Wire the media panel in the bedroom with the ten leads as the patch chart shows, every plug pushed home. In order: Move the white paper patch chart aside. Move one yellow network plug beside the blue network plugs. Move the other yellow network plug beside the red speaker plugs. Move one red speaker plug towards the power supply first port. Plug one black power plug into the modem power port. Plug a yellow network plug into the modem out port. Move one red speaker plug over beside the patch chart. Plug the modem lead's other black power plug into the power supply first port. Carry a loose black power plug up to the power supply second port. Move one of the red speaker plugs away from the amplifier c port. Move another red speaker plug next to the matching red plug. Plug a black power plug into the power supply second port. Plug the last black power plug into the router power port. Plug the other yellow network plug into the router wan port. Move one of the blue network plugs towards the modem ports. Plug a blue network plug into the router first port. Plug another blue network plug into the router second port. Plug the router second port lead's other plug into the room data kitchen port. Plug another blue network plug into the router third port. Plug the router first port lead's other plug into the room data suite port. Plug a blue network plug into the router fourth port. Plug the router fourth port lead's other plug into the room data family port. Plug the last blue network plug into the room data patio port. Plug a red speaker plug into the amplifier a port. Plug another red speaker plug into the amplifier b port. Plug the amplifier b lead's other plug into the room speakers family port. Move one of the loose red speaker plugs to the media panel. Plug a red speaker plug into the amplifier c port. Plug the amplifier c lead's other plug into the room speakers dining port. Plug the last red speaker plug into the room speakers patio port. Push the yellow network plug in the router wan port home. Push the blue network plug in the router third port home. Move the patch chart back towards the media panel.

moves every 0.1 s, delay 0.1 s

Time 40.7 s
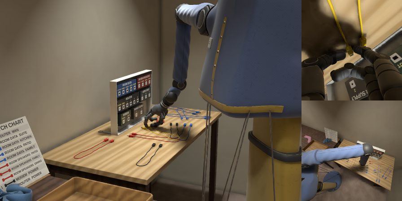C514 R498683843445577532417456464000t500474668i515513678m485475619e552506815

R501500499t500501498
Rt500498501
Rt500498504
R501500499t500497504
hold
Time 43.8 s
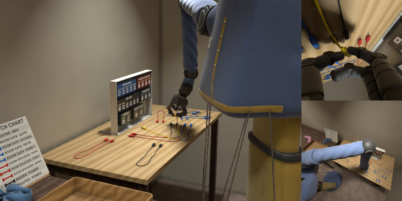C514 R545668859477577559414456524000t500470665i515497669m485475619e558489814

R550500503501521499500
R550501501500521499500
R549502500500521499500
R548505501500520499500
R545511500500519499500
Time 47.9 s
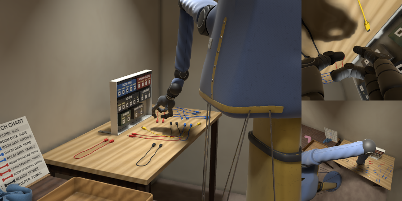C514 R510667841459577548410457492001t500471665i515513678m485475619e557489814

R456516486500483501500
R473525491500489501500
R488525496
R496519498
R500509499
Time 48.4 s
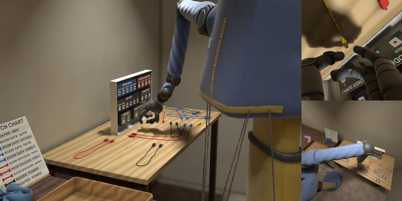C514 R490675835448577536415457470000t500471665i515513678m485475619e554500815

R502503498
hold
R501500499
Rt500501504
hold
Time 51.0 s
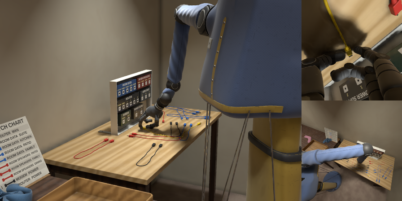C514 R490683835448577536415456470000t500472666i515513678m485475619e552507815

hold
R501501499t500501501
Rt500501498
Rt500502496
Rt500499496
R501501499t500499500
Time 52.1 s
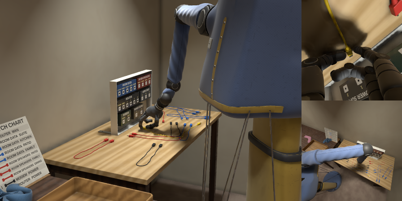C514 R490683835448577536415456470000t500475667i515513678m485475619e552508815

Rt500499498
Rt500499497
Rt500499496
hold
Rt500499501
Rt500499504
Rt500499505
Rt500498505i500487493
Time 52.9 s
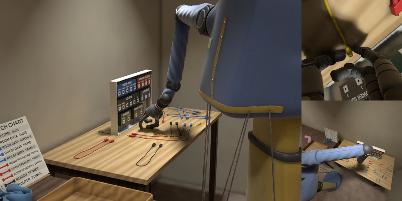C514 R490683835448577536415456470000t500474666i515513678m485475619e552508815

Rt500498504i500480489
Rt500499502i500481489
Rt500499500i500481487
Rt500501497i500478485
Rt500502496i500478485
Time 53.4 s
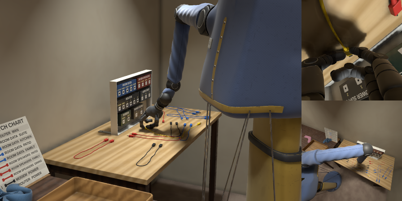C514 R490683835448578536415456470000t500473668i515502672m485475619e552507815

Rt500503495i500478484
Rt500508494i500479484
Rt500512494i500479484
Rt500518495i500479484
hold
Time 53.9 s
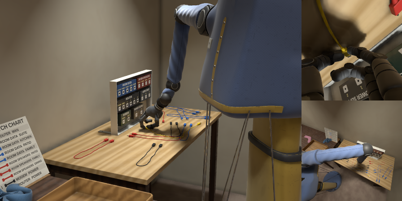C514 R490683835448578536415457470000t500470664i515497668m485475619e552508815

hold
hold
R500492499
R500483499
R501474497500498500500
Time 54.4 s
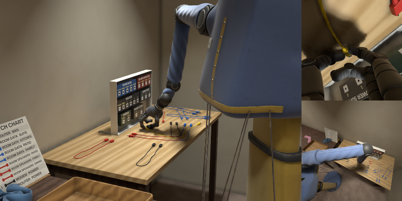C514 R490681835448577536415456470000t500472665i515499669m485475619e552505815

R502469492500496500500
R504467481500492501500
R507468470500487501500
R509471463500484500500
R508474460500482500500
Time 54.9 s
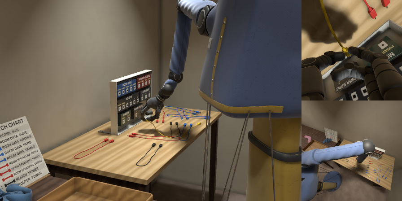C514 R492665826443577528420457459000t500472665i515499669m485475619e556489813

R507476458499481501500e507480497
R507477458499481501500
R504481457499480501500
R500487455500478500500
R492495454499477500500
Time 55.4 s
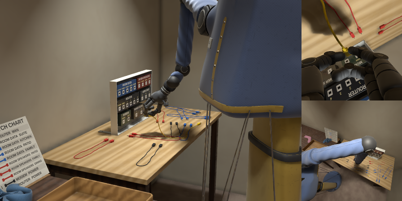C514 R494654803437577508438457434000t500472665i515499669m485475619e558480812

R486504455499477500500
R481514459499478501500
R477520463499479501500
R474525466499480500500
R473527469500481500500
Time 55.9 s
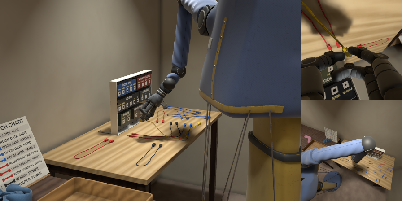C514 R486658783438577485465456417000t500472665i515499669m485475619e555486813

R475529471500483500500
R478531474500486500500
R486531482500490500500
R494529491500495500500
R500523497
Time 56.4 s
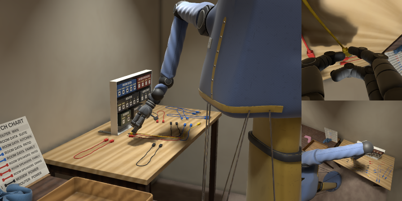C514 R474673769444577469489456411000t500472665i515499669m485475619e550504815

R501517498
R501512499
R501508499
R501504499
hold
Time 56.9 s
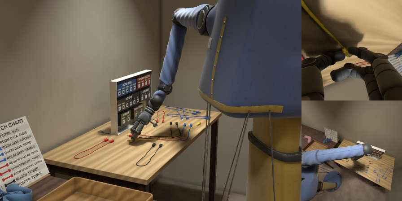C514 R473682769445577468490456411000t500472665i515499669m485475619e548513815

hold
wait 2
Rt500501500i500507505
Rt500499500i500518509
Rt500500499i500524510
Ri500522508
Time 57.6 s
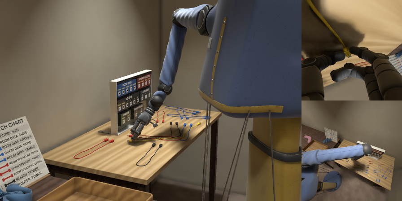C514 R473682769445577468490456411000t500473665i515506674m485475619e549513815

Rt500501500i500504502
Rt500500501i500493499
Ri500489498
Ri500493498
Ri500496499
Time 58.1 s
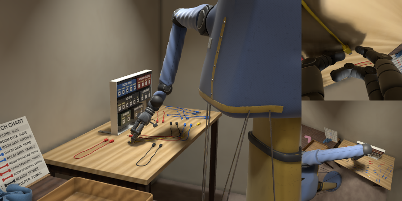C514 R473682769445577468490456411001t500472665i515516679m485475619e549513815

hold
hold
R501486499
R501471502
R501464516500505500500
R503467531500511500500
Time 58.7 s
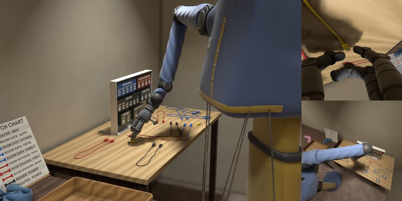C514 R473675770445577469489456411000t500472665i515513678m485475619e550503815

R504479547500516500500
R505492557500519500500
R504499561500521500500
R504502559501520500500
R504514540501514500500
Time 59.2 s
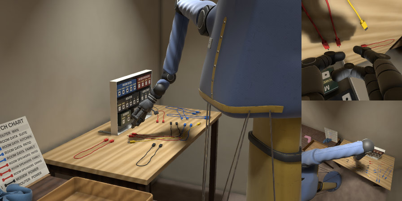C514 R474667794439577485465456417000t500472665i515512678m485475619e552495814

R502525519501508500500
R502527505
R501520501
R501510499
hold
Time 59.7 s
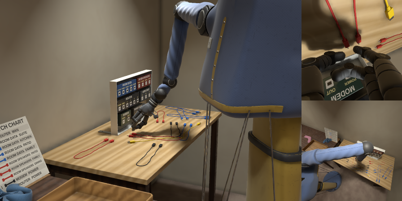C514 R475677806437578494454457423000t500472665i515512678m485475619e551504815

hold
hold
hold
Rt500500504
hold
hold
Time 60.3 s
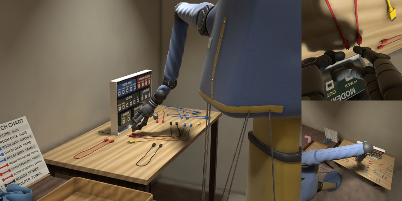C514 R475677806437578494454457423000t500472668i515512678m485475619e551504815

Rt500499502
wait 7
R502500499
hold
hold
hold
R502504499500501501500
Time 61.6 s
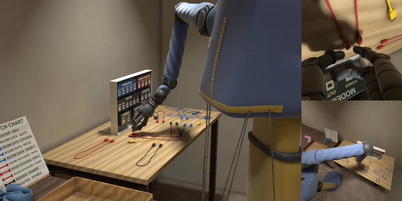C514 R475677806437578494454457423000t500471670i515512678m485475619e551504815

R503508499
R503510498
R502509499500501500500
R502507499
R502504500
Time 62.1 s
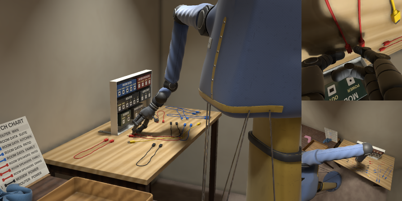C514 R476681806437577495453456423000t500471670i515512678m485475619e550508815

R501502501
R501502500
Rt500501498
R501502499t500503496
Rt500500496
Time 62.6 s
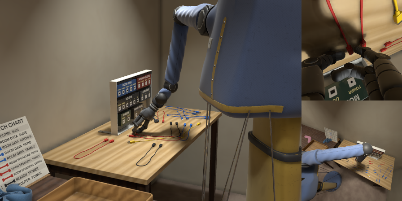C514 R476683806437577495453456423000t500472669i515513678m485475619e550509815

Rt500501499
Rt500499502
Rt500499503
Rt500499503
Rt500500501
R500501499500499501500t500501498
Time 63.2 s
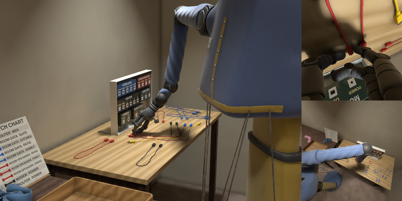C514 R476683806437577495453457423000t500473669i515512678m485475619e550509815

Rt500501496
Rt500499496
Rt500500498
Rt500499502
Rt500499504
hold
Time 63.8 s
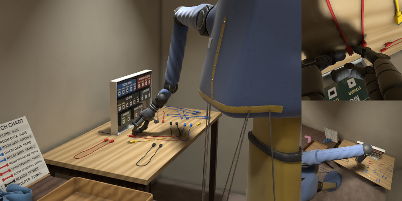C514 R476683806436577494454456423000t500473666i515512678m485475619e550510815

R500501500500500499500t500499502
Rt500501500
Rt500501498
R501501499t500502496
Rt500500496
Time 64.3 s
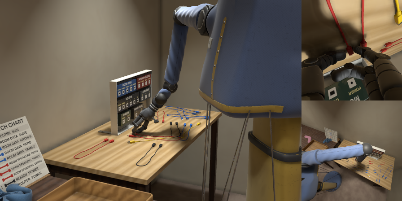C514 R476683806437578495453457423000t500474668i515512678m485475619e550510815

Rt500499500
R501500499t500497504
R500501499500501501500
Rt500498503
Rt500499502
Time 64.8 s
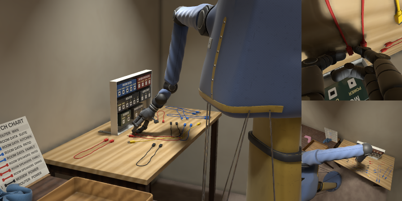C514 R476683806437577495453456423000t500474667i515512678m485475619e550510815

Rt500499500
Rt500500498
Rt500500496i500487492
Rt500500495i500480489
Rt500500496i500478488
Rt500501498i500477485
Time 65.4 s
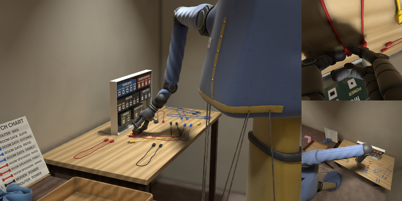C514 R475683806437577495453456423000t500473664i515503672m485475619e550510815

Rt500505500i500478485
Rt500510500i500478484
Rt500511500
Ri500478484
Rt500510499
hold
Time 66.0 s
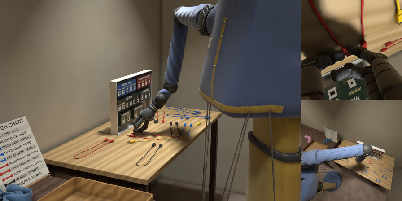C514 R475683806437577495453456423000t500472665i515499670m485475619e550510815

hold
R501493499
R502484500
R505476504500503500500
R510473509500507500500
R521479519500514500500
